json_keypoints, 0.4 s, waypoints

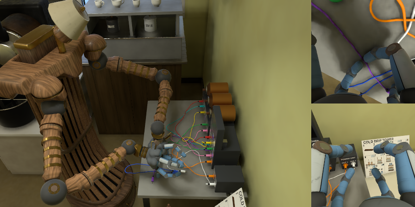R 771 -242 247, 98 3 -18, -11 -71 -70, 76, tips 0 -48 179, 48 0 179, 0 47 179, -48 0 179. L 591 -59 2, 0 0 -100, 97 25 0, 11, tips 0 16 161, 143 0 160, 0 -15 161, -141 0 162. Base. Camera 950 -1029 1328, -27 72 -64, 95 31 -5
{"right": {"points": [653.0, -244.8, 268.0, 776.2, -207.8, 280.0, 765.9, -275.6, 213.4], "thumb": [0.0, -47.8, 178.6], "index": [48.1, 0.1, 179.1], "middle": [-0.3, 47.5, 178.8], "ring": [-47.9, 0.4, 178.6]}, "left": {"points": [590.7, -58.7, 122.1, 605.8, -55.1, 2.1, 575.9, -62.8, 2.1], "thumb": [0.0, 15.6, 161.4], "index": [143.4, 0.1, 160.0], "middle": [-0.2, -14.9, 161.2], "ring": [-140.8, 0.0, 162.2]}, "base": [0.0, 0.0, 0.000]}

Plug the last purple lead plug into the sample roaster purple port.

{"right": {"points": [653.0, -245.0, 267.6, 776.2, -207.9, 279.7, 765.9, -275.9, 212.9], "thumb": [0.0, -47.6, 178.6], "index": [48.7, 0.1, 178.9], "middle": [-0.5, 47.4, 178.7], "ring": [-48.2, 0.6, 178.6]}, "left": {"points": [589.8, -58.6, 117.7, 606.7, -54.7, -2.3, 573.4, -63.3, -2.3], "thumb": [0.0, 16.9, 162.9], "index": [145.6, 0.1, 157.7], "middle": [-0.2, -16.9, 163.4], "ring": [-147.6, 0.0, 155.1]}, "base": [0.2, 0.1, 0.000]}
